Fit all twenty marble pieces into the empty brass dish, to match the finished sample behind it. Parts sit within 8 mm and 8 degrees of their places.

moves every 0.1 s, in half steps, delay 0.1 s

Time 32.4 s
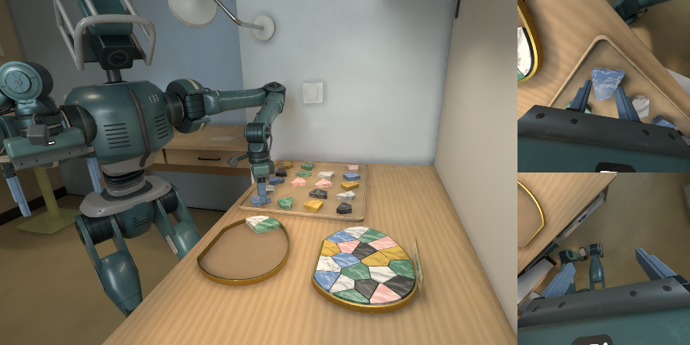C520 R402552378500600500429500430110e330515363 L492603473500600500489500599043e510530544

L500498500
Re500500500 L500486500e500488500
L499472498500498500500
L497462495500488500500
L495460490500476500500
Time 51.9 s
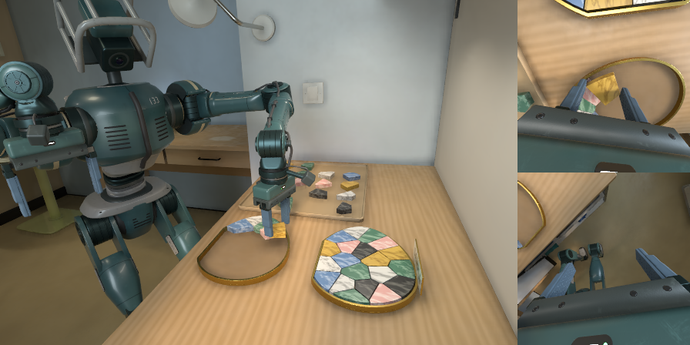C520 R402552378500600500429500430110e330516363 L501597414501600500438501421061e510526487

L500500500500498500500
hold
hold
L501504498499500502500
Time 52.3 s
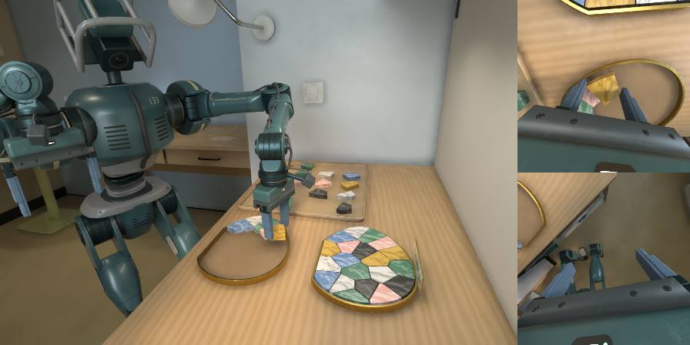C520 R402552378500600500429500430110e330516363 L501598414501600501440501420061e510526487

L502508499499500504500
L502512501
L501512502
L501512502
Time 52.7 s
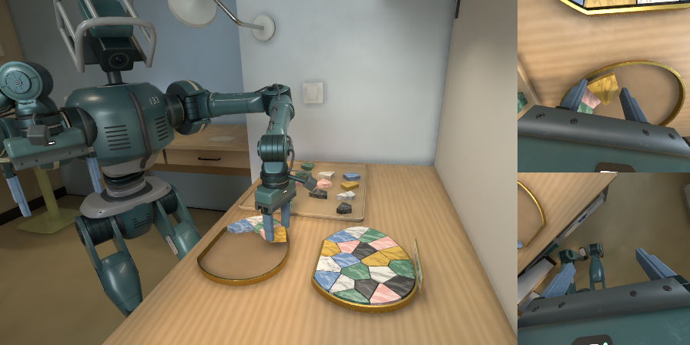C520 R402552378500600500429500430110e330516363 L501600414499600500440500420061e510528487

L503512505
L505508504
L504504501500500500510
L500500500500500500506
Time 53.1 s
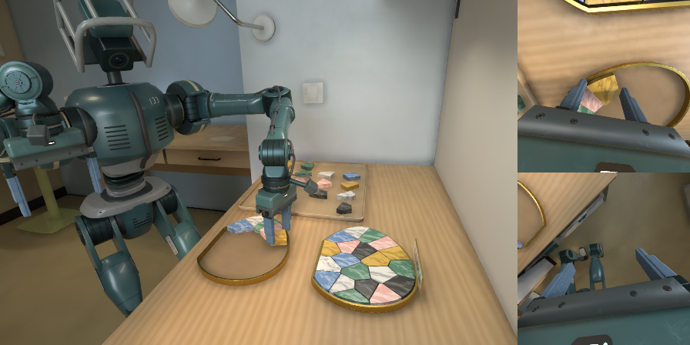C520 R402552378500600500429500430110e330516363 L502602415499600500440500420062e510529488

hold
hold
hold
hold
L500486500
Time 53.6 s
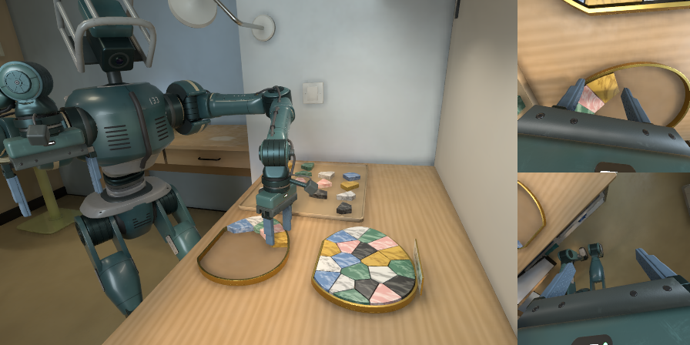C520 R402552378500600500429500430110e330516363 L502602415499600500439500420067e510529488

L501470502499502498496
L502462513499508498500
L504462528500518500500
L508474550502532501496
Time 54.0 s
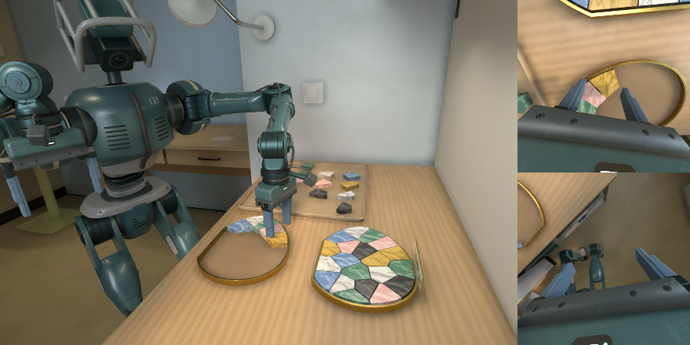C520 R402552378500600500429500430110e330516363 L502595417500600499436500423063e511525492

L510486570500544500500e516486565
L512496585499556502500e516490586
L515500596500564500500
L515502603502566501500
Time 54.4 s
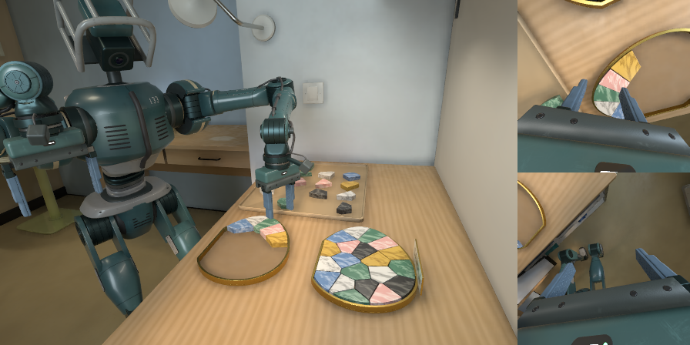C520 R402552378500600500429500430110e330516363 L505593433500600499412499452059e515524510

L515502603502566501500
L515508596500564500500
L513516588500558500500
L510520570502546501500
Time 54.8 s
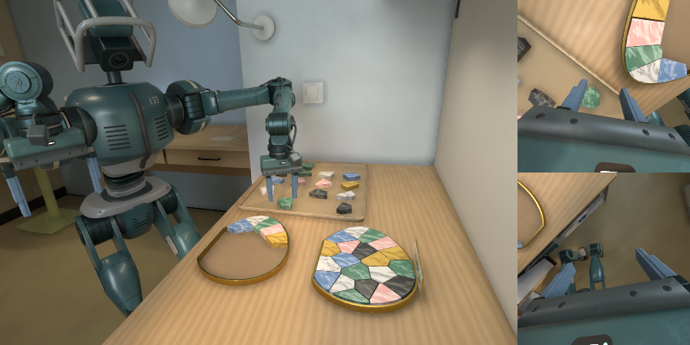C520 R402552378500600500429500430110e330516363 L508594455500600499400500499059e513526532

L507520552502534501500
L505518531502520501500
L502514515500510500500
L501508504
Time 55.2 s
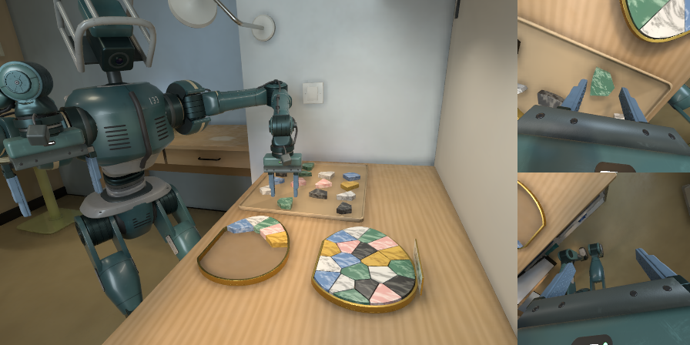C520 R402552378500600500428500430110e330516363 L510598465499600499402500522059e511528540

L501502502e499492496
Le501494498
hold
hold
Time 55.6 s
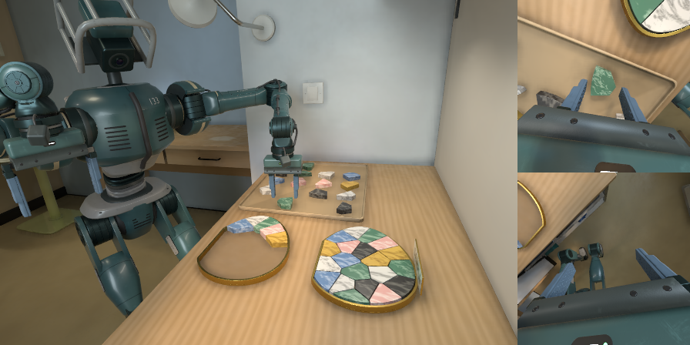C520 R402552378500600500429500430110e330515363 L510598466500600499403500523059e511527540

L501516498502500499500
L499528498502502499500
L498526499
L500514500502500501496
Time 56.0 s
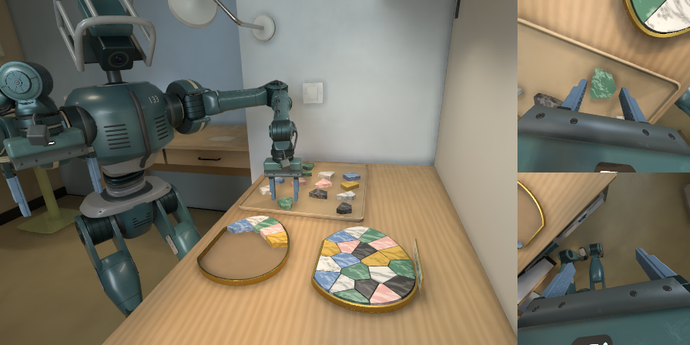C520 R402552378500600500429500430110e330515363 L510602465500600500403500523059e512529538

hold
hold
hold
hold
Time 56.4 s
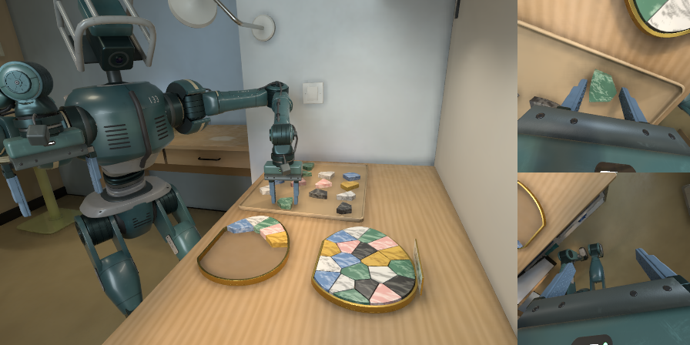C520 R402552378500600500429500430110e330515363 L510603465500600501403500523059e512529537

L500500500498500499496
hold
L500500500500500500496
hold
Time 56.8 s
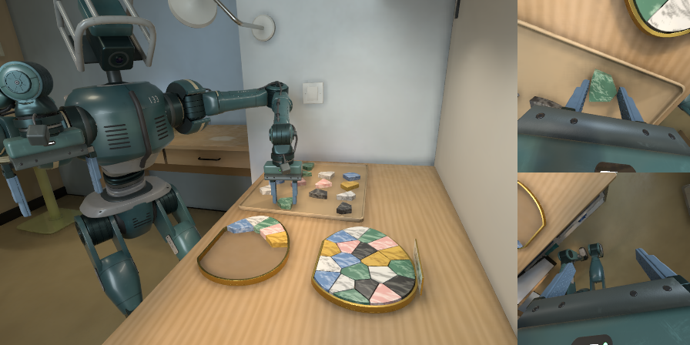C520 R402552378500600500429500430110e330515363 L510603465500600500403500523048e512529538

L500500500500500500496
hold
hold
L500498500
L500486500
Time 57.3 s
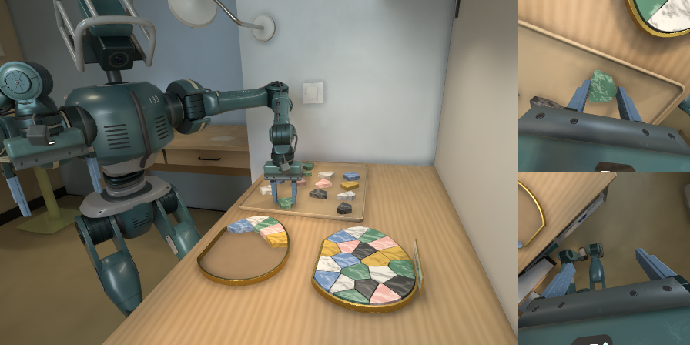C520 R402552378500600500429500430110e330515363 L510603465500600501403500523048e512529538

L499472498
L498462487
L494460471
L490466449502502501500e513480452
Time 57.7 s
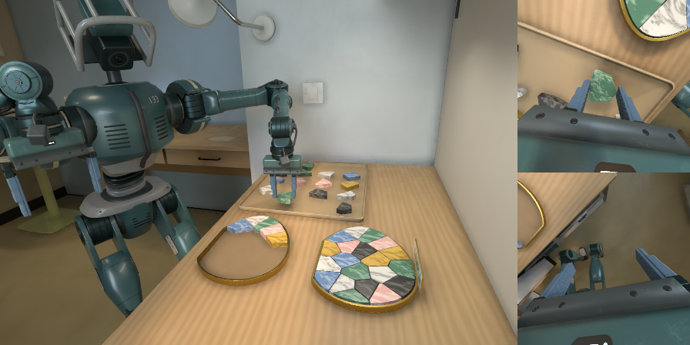C520 R402552378500600500429500430110e330515363 L509596462500600501403500523048e512527536

L489476428e515480429
L488488410500504500500e513490408
L485496399e508494398
L482500394498504499500e501498394
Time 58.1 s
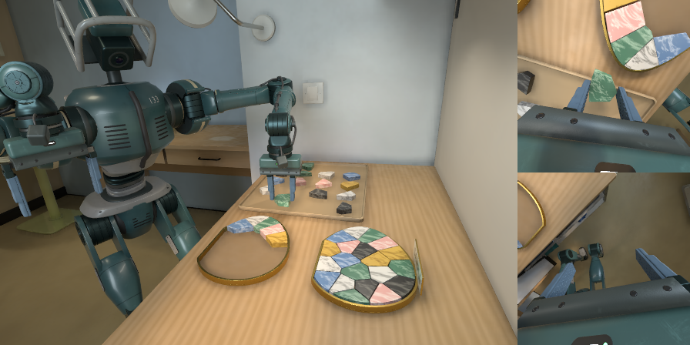C520 R402552378500600500429500430110e330515363 L506593443500600501403499526048e515524516

L482500394e493500393
L482500394500504500500e485504393
L482500394e477506397
L484504401498504499500e472508406
